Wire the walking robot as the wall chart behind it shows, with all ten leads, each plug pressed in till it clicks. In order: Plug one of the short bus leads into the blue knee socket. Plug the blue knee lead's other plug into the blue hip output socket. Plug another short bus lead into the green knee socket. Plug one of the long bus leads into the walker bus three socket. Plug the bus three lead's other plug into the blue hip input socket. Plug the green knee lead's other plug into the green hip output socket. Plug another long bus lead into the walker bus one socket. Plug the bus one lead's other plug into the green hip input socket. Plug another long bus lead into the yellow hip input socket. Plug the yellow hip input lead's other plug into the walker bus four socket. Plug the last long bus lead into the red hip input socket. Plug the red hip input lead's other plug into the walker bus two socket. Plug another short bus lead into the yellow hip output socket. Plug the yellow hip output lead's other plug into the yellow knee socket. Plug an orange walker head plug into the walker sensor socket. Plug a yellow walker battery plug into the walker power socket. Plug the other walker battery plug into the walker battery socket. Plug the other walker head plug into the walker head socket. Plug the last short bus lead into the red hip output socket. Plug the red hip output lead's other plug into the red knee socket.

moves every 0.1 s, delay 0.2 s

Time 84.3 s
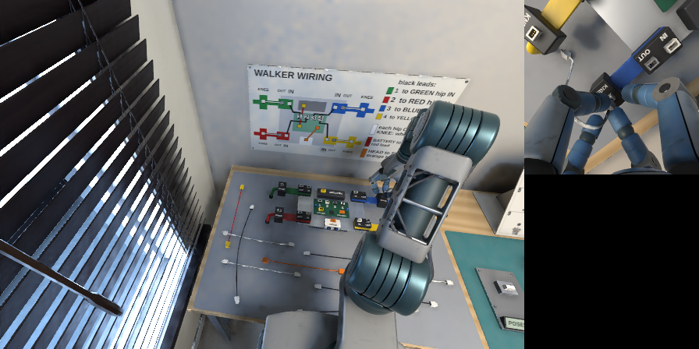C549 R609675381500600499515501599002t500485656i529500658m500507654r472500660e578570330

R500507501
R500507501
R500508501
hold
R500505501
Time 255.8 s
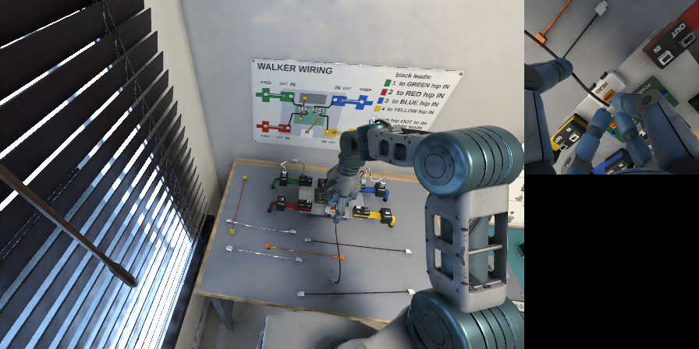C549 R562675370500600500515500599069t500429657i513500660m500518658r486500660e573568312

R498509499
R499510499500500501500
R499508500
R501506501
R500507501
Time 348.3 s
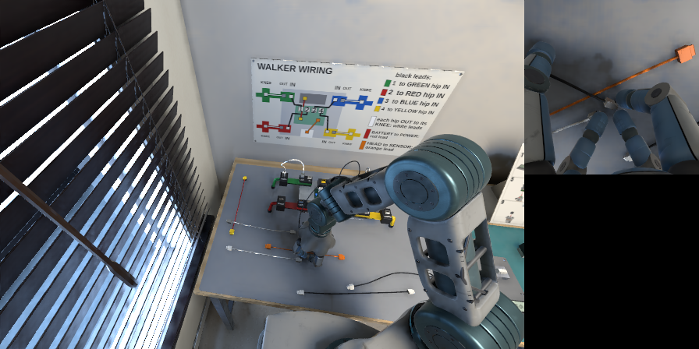C549 R538696334500600500518500402090t500406658i520500658m500516658r480500657e557568305

R501502501
R503500501
R504499502
R505499502
R505500502
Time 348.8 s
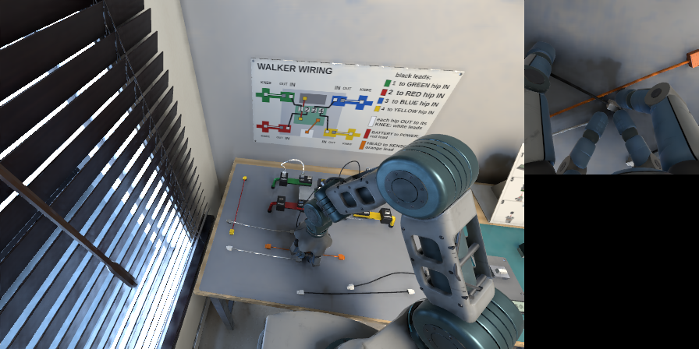C549 R538697335500600501520501402090t500406658i520500658m500516658r480500657e557569306

R505501502
R503502501
R501503499
R500504498
R501504498
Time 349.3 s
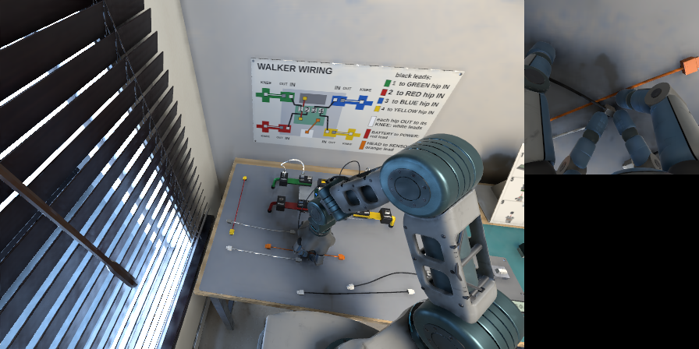C549 R539698336500600500520501402090t500406658i520500658m500516658r480500657e558569307

R501504499
R501505498m500501500r499500500
R501506498m500502500
R501507497m500503501r499500501
R500507498m500506503
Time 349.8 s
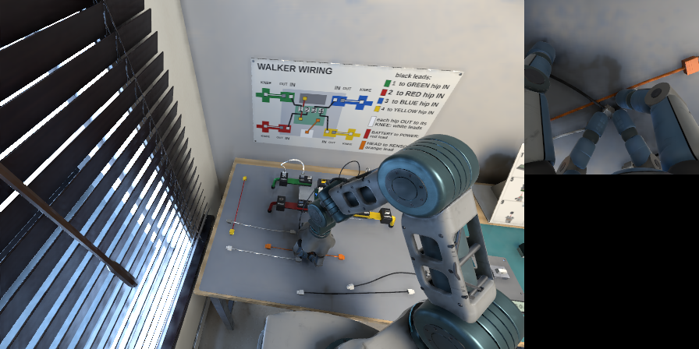C549 R539700335500600501520501402088t500406658i520500658m500513656r479500657e557570307

R500506499m500509504r503500500
R499504500
Rm500498500r504500499
Rm500495499r506500498
Rm500493498r507500497
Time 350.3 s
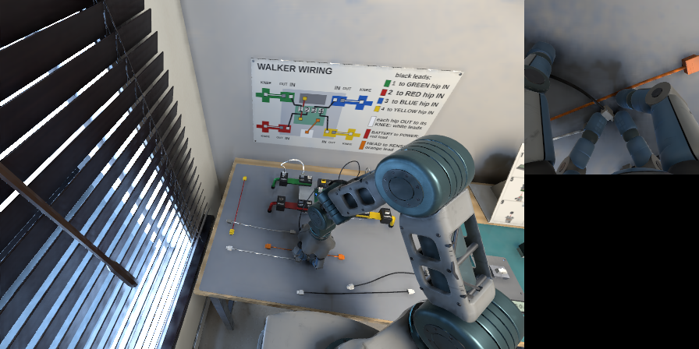C549 R540701335500600501520501402093t500406658i521500658m500518658r478500658e557570308

R500504501m500492497r507500496
Rm500492497
Rm500492497r504500497
Rr501500499
Rm500491497r499500501
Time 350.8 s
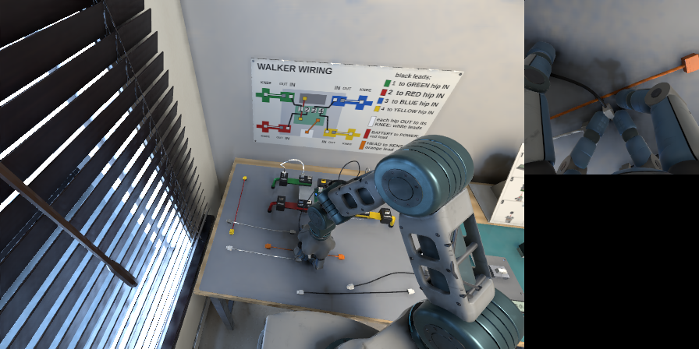C549 R540701334500600500520500402091t500406658i520500658m500516658r482500656e557571308

Rr497500502
Rr497500503
Rm500496498r497500503
hold
Rm500509503r499500500
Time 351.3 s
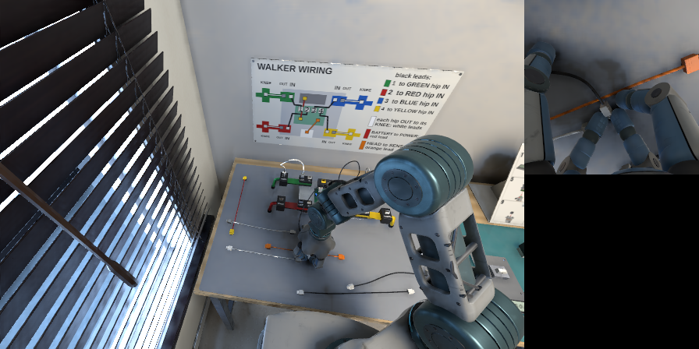C549 R540701334500600500520500402084t500406658i520500657m500510656r481500657e557571308

Rm500510503r498500500
Rm500510503r497500500
Rr496500500
Ri502500501
Rm500505503r496500501
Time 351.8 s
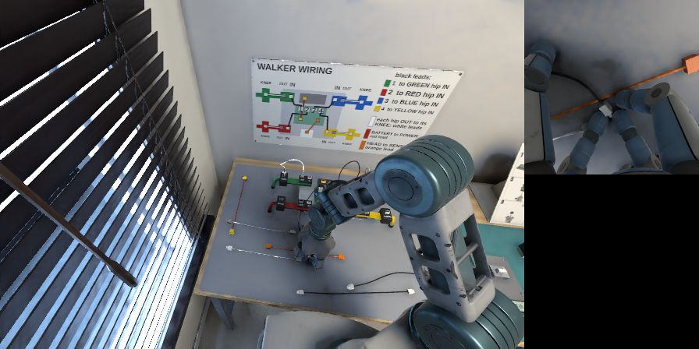C549 R540701334500600500520500402090t500406658i519500657m500516657r480500657e557571308

hold
hold
R500501501i501500501m500499501r503500501
R500498500r506500501
R501497500r504500500
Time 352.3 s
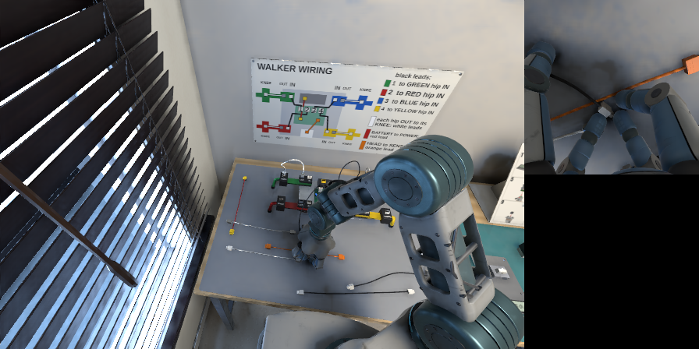C549 R540701335500600500520500402091t500406658i520500657m500516658r477500657e557571308

R503497500r501500500
R504498500i500500499m500500499r499500499
R502499500
hold
R500500500
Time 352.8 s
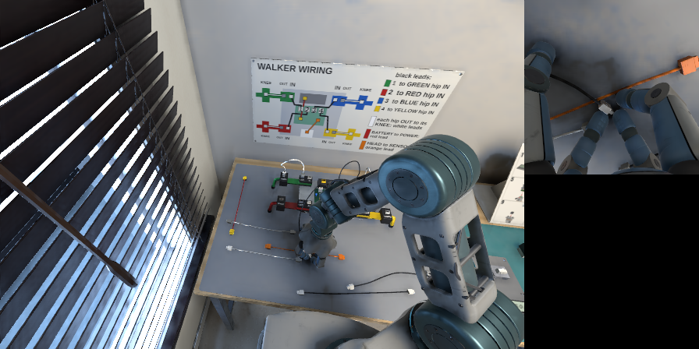C549 R541700334500600501520501402090t500406658i520500657m500515658r481500657e558570307

hold
hold
hold
hold
R495500501
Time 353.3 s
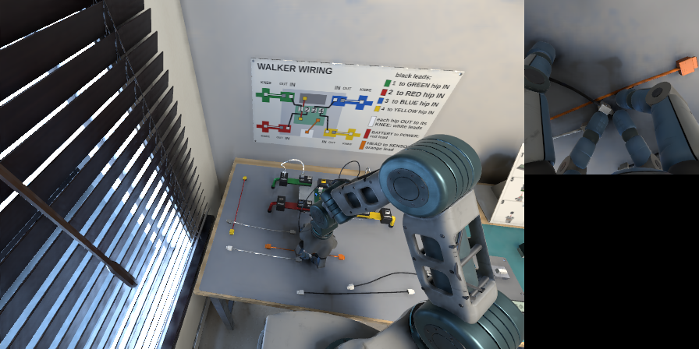C549 R541700334500600501520501402090t500406658i520500657m500516657r481500657e558570307

R491499502499500500500
R493499502
R498500501
hold
hold
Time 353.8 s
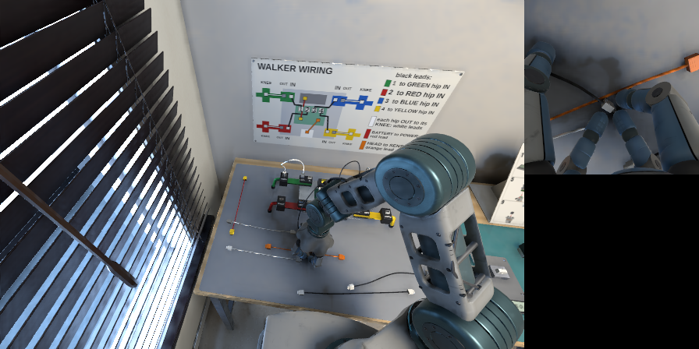C549 R538699335500600500520500402090t500406658i520500657m500516657r481500657e556570308

hold
hold
hold
hold
R497502501
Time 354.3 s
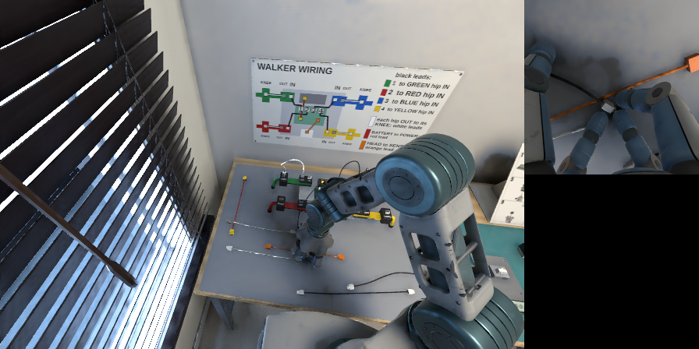C549 R538699335500600500520500402090t500406658i520500657m500516657r481500657e557570308

R496504502501500500500
R497503502
R499501500
hold
hold
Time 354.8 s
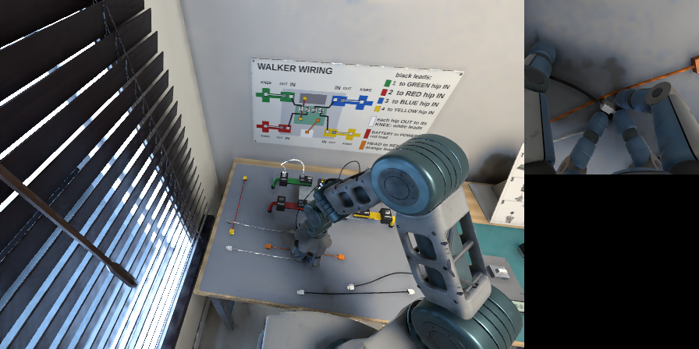C549 R537700336500600501520501402090t500406658i520500657m500516657r481500657e555571308

Ri494500500r506500500
hold
Ri494500500r506500500
Ri494500500r507500499
Ri493500499r507500499
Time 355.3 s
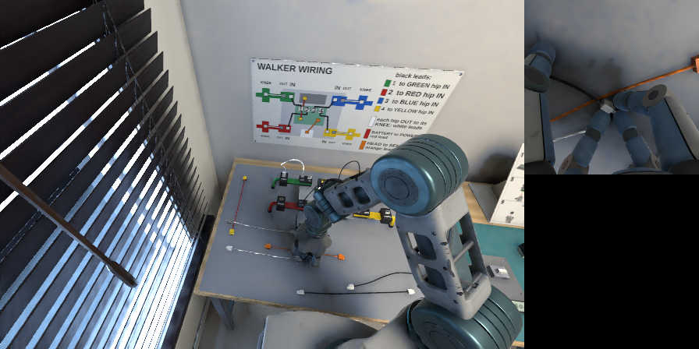C549 R537700336500600501520501402090t500406658i515500657m500516657r486500657e555571308

Ri494500499r506500500
Ri492500498r506500499
Ri491500497r508500498
Ri490500496r512500495
Ri487500494r514500493
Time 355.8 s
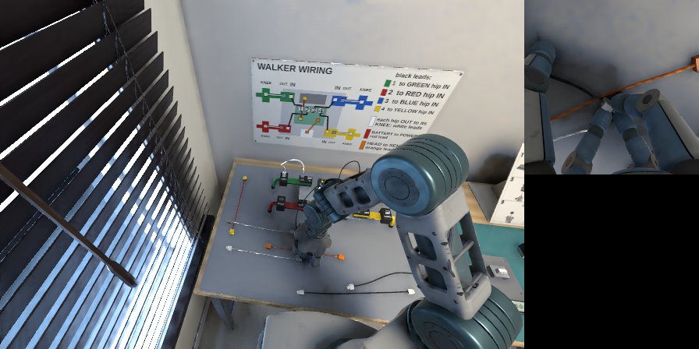C549 R537700336500600501520501402090t500406658i511500658m500516657r488500659e555571308

Ri486500493
Rr513500493
R500501500499501501500
R501496500498503506500
R502492500497505511500
R503489500498507514500
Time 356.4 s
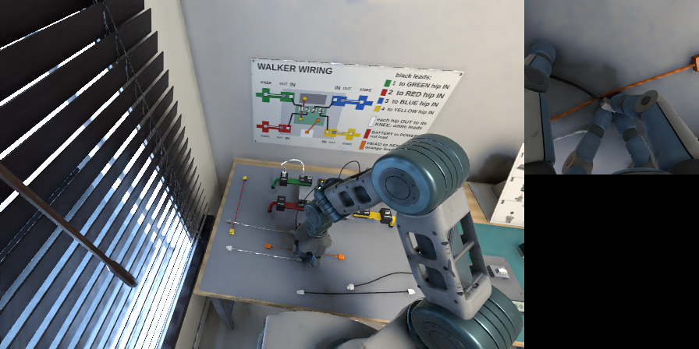C549 R537700335496600499518500402090t500406658i511500659m500516657r488500659e558570308

R503489499498507515500
R506492498498507515500
R509495497498508515500
R511498496499508515500
R512499495500507515500
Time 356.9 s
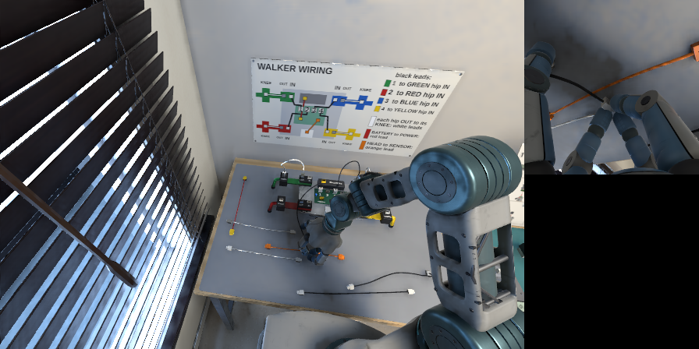C549 R539695334468595498504500400090t500406658i511500659m500516657r488500659e572569306

R512500494500507515500
R512500494500507515500
R513500494501507515500e534519489
R513500495501507516500
R511503494501506516500
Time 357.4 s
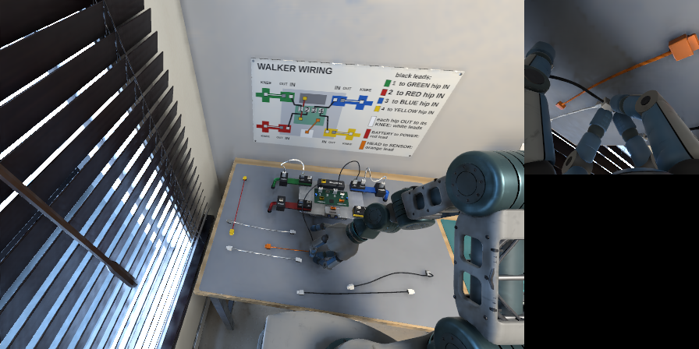C549 R545694332446584504492500400090t500406658i511500659m500516657r488500659e589575303

R509507497501505514500
R505509497501503509500
R503510498e503523484
R501507500e499513489
R500502499
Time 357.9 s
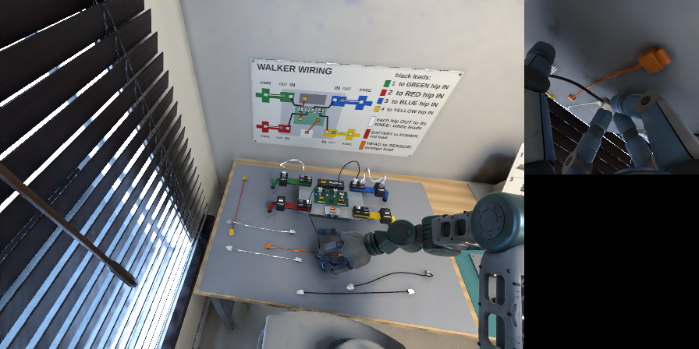C549 R548698330431572510485499401090t500406658i511500659m500516657r488500659e599590294

hold
hold
hold
Ri506500500m500502500r494500500
hold
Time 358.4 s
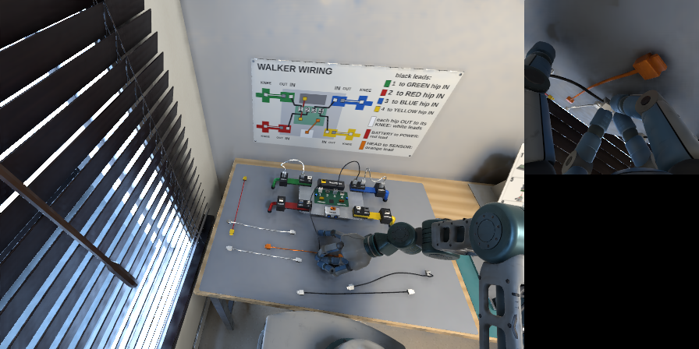C549 R548698330431572510485500401090t500406658i511500659m500516657r488500659e599591293

Ri506500500r494500500
Ri506500500r494500500
Rr497500499
Ri503500499
Rr500500499
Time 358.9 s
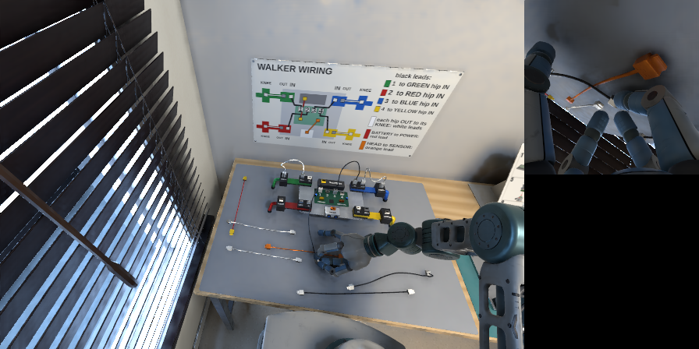C549 R548698330431572510485500401092t500406658i519500658m500518657r480500659e599591293

Rr500500499
hold
hold
R504499500
R507498499e503500493
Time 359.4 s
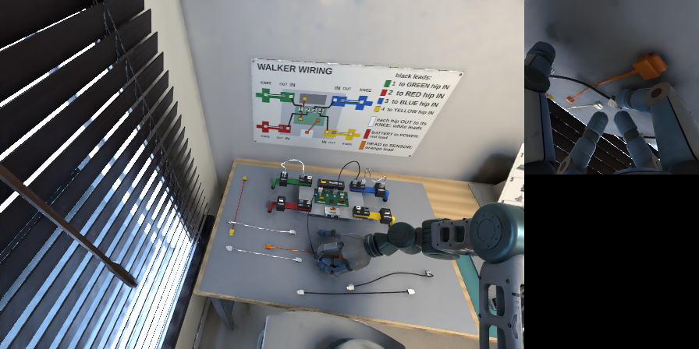C549 R548698330431572510485500401092t500406658i520500657m500518657r480500658e599591293

R509495499500500498500e501496491
R506493499499500495500e495488492
R501492500498499488500e481477490
R497492501497499480500
R494492502496500473500
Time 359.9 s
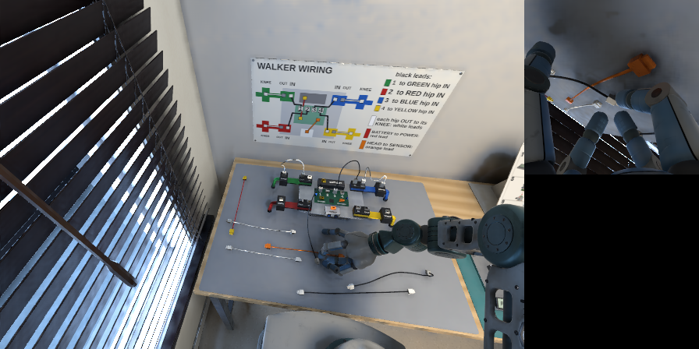C549 R551695330438578509485500401092t500406658i520500657m500518657r480500658e596586289

R493495503495500469500
R492498504496500468500
R491500503497500470500e455488508
R493502502497500476500e465493514
R495502502498500483500e474497514
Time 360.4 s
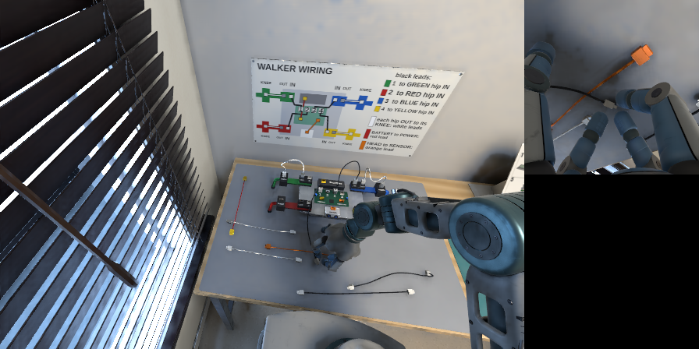C549 R549694331484599502485500401092t500406658i520500657m500518657r480500658e573573288

R498501501499500490500e485498508
hold
hold
hold
Rm500498500
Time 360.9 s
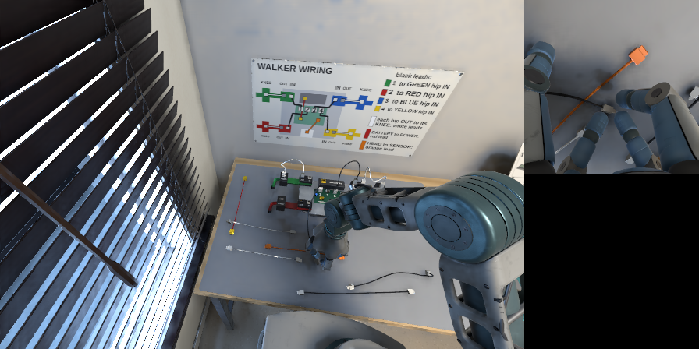C549 R549695331500600500485500401092t500406658i520500657m500518657r480500658e566572292

hold
hold
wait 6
R500491500500496500500
R500481500500491500500e504487496
R500474499500489500500
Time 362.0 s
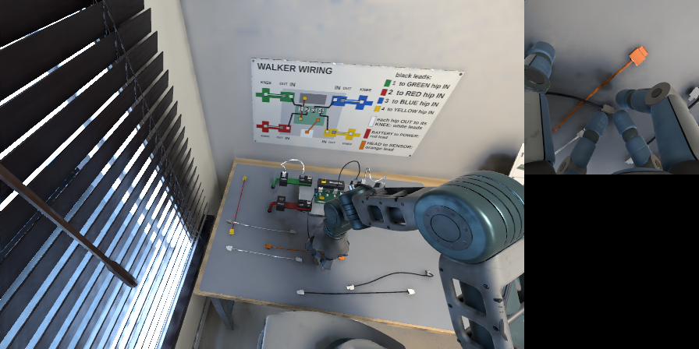C549 R548692331500600500489500401090t500406658i520500657m500516657r480500658e567571291

R499476499499488500500
R499493495499490500500
R498513493500494500500
R498524494500497500500
R499524497
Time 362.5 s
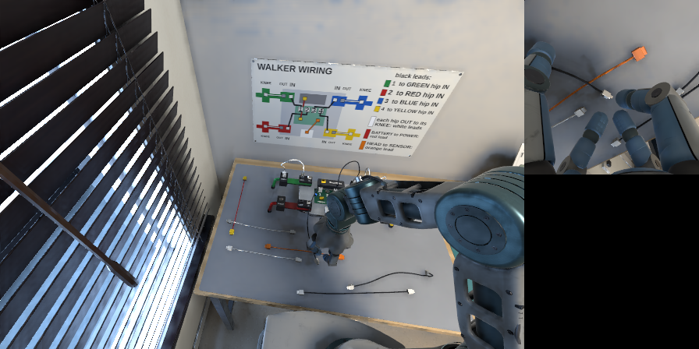C549 R548688330500600500505500400090t500406658i520500657m500516657r480500658e568567289

R500516500
hold
R500500500
hold
R499501500
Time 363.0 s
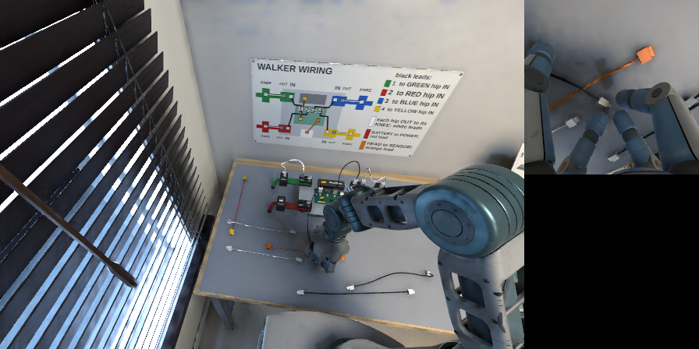C549 R548695329500600500506500400090t500406658i520500657m500516657r480500658e566570293

R494505503
R490508505
R492508504
R497506502
R500504500
